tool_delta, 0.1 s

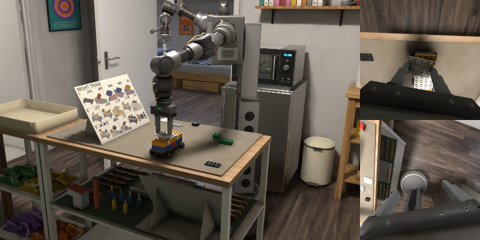R -100 286 2477, 0 100 0, -3 0 100, 110. L -68 513 1509, 0 100 0, -77 0 64, 56. Base. Camera 637, 0 29 96, 100 0 0

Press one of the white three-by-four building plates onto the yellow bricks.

R500500500 L503513502500500483490
